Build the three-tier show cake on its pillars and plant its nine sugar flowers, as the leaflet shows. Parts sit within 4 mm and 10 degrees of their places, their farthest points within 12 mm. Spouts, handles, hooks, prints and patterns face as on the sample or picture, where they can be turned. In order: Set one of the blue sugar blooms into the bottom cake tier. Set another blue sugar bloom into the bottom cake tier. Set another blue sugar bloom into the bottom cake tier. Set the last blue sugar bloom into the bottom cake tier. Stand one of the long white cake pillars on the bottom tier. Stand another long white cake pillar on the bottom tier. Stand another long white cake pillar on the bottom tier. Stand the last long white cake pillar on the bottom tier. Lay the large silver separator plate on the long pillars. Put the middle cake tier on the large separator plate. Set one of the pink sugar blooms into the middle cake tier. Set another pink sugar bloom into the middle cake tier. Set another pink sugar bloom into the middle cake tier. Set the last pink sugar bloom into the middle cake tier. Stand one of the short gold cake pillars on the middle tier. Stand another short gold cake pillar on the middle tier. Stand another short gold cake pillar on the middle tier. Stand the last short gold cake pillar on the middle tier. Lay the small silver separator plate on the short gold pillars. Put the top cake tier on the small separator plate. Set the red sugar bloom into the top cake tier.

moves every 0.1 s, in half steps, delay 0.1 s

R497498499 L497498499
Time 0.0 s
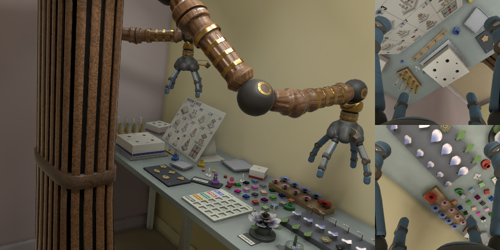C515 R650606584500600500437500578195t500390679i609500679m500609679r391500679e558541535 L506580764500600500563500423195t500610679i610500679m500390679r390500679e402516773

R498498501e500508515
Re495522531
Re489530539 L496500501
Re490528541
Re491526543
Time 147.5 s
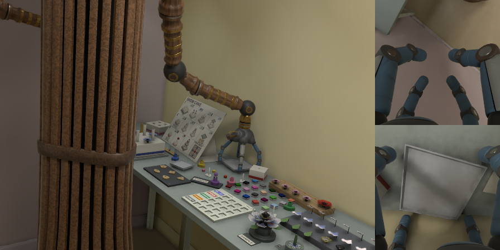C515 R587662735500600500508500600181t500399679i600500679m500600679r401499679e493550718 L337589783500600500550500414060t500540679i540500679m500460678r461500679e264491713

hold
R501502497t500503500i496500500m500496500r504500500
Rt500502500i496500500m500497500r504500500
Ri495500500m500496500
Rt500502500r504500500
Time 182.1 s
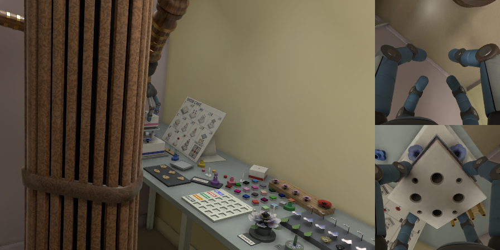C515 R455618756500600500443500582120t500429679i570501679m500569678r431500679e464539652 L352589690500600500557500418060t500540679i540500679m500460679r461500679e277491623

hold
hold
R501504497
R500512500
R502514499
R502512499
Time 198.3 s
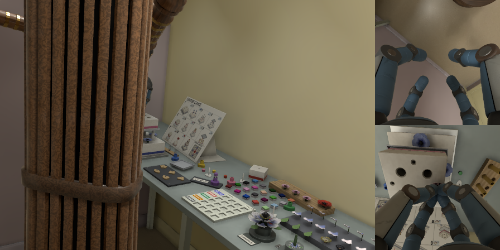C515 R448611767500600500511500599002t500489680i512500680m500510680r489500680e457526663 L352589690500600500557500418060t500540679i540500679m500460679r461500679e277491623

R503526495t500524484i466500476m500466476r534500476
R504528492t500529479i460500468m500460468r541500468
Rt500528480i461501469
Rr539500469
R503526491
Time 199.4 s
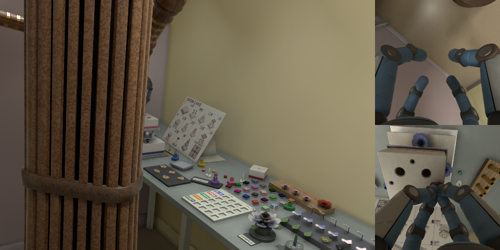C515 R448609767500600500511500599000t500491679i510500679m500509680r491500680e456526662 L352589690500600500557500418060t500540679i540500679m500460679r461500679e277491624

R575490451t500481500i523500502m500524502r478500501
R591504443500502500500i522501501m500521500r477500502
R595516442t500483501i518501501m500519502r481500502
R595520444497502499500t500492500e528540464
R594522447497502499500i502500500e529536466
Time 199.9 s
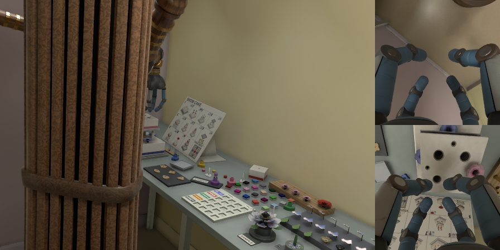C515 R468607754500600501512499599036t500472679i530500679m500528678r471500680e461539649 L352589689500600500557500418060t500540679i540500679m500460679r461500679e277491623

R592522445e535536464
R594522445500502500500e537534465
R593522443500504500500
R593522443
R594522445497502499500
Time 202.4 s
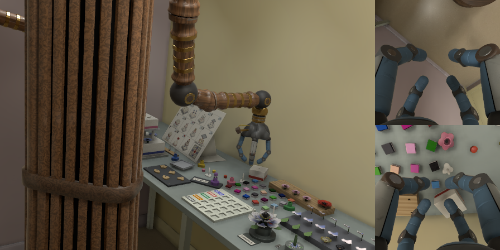C515 R595639681499600500524500597044t500468679i532500679m500532679r468500679e507559627 L352589690500600500557500418060t500540679i540500679m500460679r461500679e276490623

R592522447501502497500
R592520447e558476532
R590520448499502498500
R583520452
R564514463499502496500
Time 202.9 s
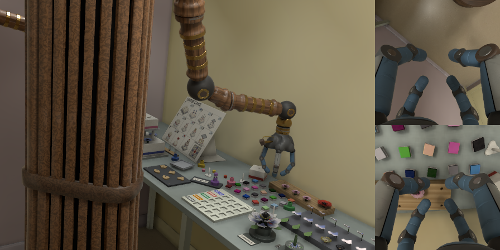C515 R620645667499600500525500597044t500468679i532500679m500532679r468500679e524553635 L352589690500600500557500418060t500540679i540500679m500460679r461500679e276490623

R541506476
R519502488
hold
hold
hold
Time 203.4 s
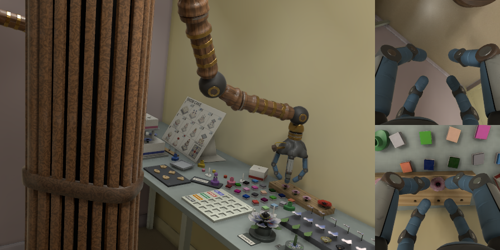C515 R630648661500600500526500597044t500468679i532500679m500532679r468500679e533550636 L352589690500600500557500418060t500540679i540500679m500460679r461500679e276490623

hold
hold
R500500500
hold
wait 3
R499502498
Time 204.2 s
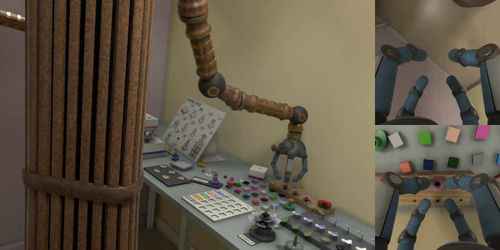C515 R630648661500600500526500597044t500468679i532500679m500532679r468500679e533550636 L352589690500600500557500418060t500540679i540500679m500460679r461500679e277490623

R499516498
R499532498
R499538498
R501534497t500502500i497500500m500498500r502500500
R501522496t500505500i495500500m500496500r505500500
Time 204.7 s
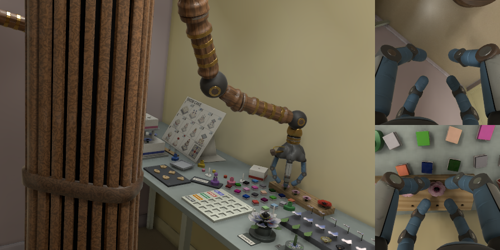C515 R630654661500600500526500597044t500468679i532500679m500532679r468500679e535549636 L352589690500600500557500418060t500540679i540500679m500460679r461500679e276490623

R499508496i495500500m500496500
Rt500505500i495500500m500495500r505500500
Rt500504500i494500500m500495500r505500500
R499500498t500504500i494500500m500495500r505500500
Rt500499500i497500500m500495500r501500500
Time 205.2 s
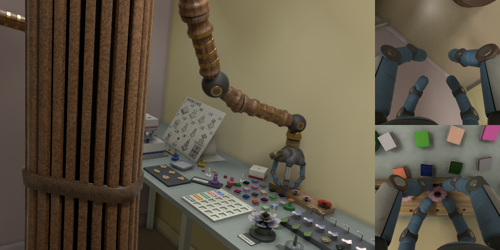C515 R630657661500600500526500597032t500474679i526500679m500527679r473500679e536549635 L352589690500600500557500418060t500540679i540500679m500460679r461500679e276490623

R501498497t500502499i495500497m500496498r504500498
R499484498t500504498i493500496m500494497r507500497
R499466498i495500497m500496497r506501497
R499452498t500503499i496500498m500497498r505501498e484500509
R496448499e483500512
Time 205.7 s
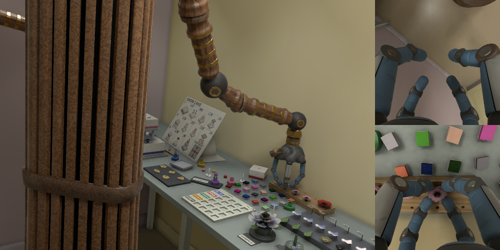C515 R630653661500600500526500597030t500475679i524500679m500525679r474499679e534550635 L352589690500600500557500418060t500540679i540500679m500460679r461500679e276490623

R478450509t500503498i495500497m500496498r505500497
R456456518t500504498i494500497m500495498r506500497
R432462530
R416468540501502502500
R408472542
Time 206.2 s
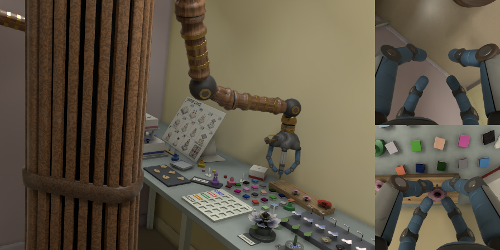C515 R621640666501600500526500597030t500476678i524500679m500525679r474500679e522554634 L352589690500600500557500418060t500540679i540500679m500460679r461500679e277490623

R407476543e440522471
R407478543e446518469
R407480543e455516466
R407482543e463514464
R407482543e469512464
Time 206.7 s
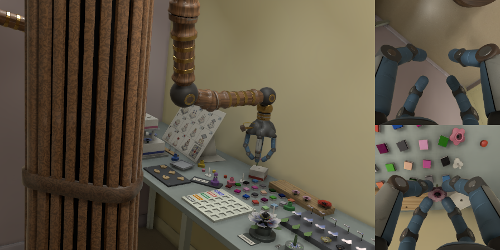C515 R595633678501600500527500596030t500476678i524500679m500525679r474500679e505560623 L352589690500600500557500418060t500540679i540500679m500460679r461500679e276490623

R406482541e476510466
R407482543
R407482543
R407482543
R407482543
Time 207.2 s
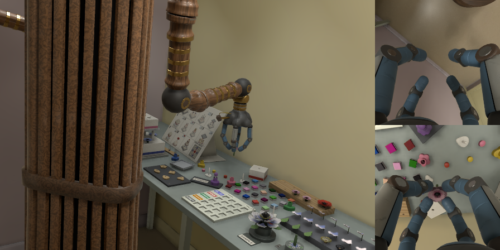C515 R569627690501600500527500596030t500476678i524500679m500525679r474500679e500563612 L352589690500600500557500418060t500540679i540500679m500460679r461500679e276491623

R407482543
R405480543
R407480543501502502500e473496513
R408480542
R407480543
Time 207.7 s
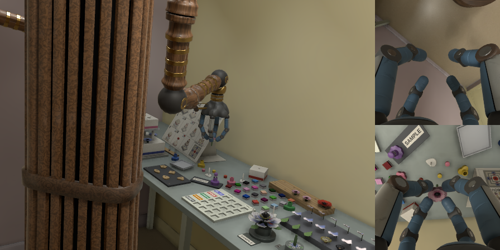C515 R543622703501600500527500596030t500476678i524500679m500525679r474500679e496564610 L352589690500600500557500418060t500540679i540500679m500460679r461500679e277491623

R408480542
R410480541
R408478542i495499498m501495498
R410478541e451484537
R408478542501500502500
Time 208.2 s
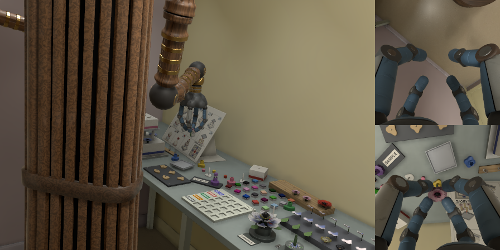C515 R517616715501600500528500596030t500476678i524500679m500525679r474500679e487562616 L352589690500600500557500418060t500540679i540500679m500460679r461500679e277491623

R408478542
R410480541
R408478542
R408478542
R410478541e446468541
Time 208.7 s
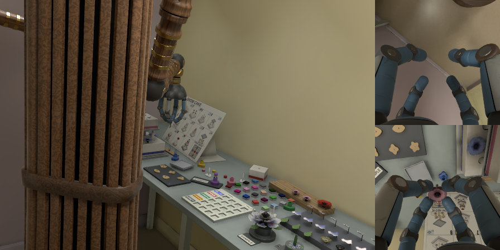C515 R491611728500600500528500596030t500476678i524500679m501525679r475500679e474556626 L352589690500600500557500418060t500540679i540500679m500460679r461500679e277491623

R410478539
R408480540500502500500
R408480542
R408480542
R412484541
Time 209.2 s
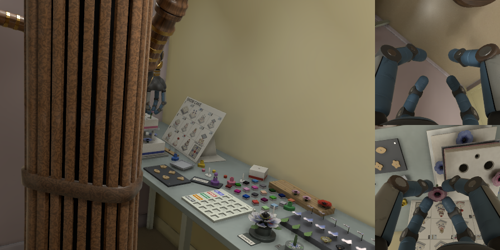C515 R465606740501600499529500596030t500476678i524500679m501525679r475500679e461547637 L352589690500600500557500418060t500540679i540500679m500460679r461500679e277491623

R419486536e458454541
R440494528
R463500516
R485502505
hold
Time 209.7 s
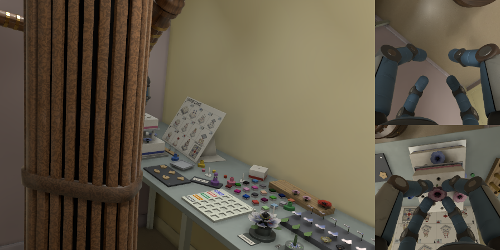C515 R445604750501600499528500596030t500476678i524500679m501525679r475500679e452537645 L352589690500600500557500418060t500540679i540500679m500460679r461500679e277491623

hold
hold
hold
hold
R503498497
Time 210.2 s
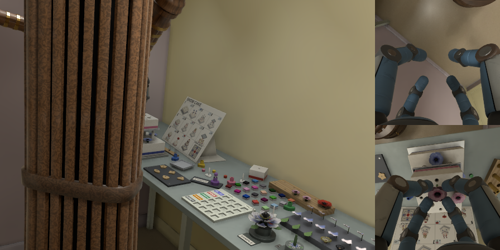C515 R445604750500600500528500596030t500476678i524500679m501525679r475500679e452537645 L352589690500600500557500418060t500540679i540500679m500460679r461500679e277491623

hold
hold
hold
R502510493
R502520493
R500524494
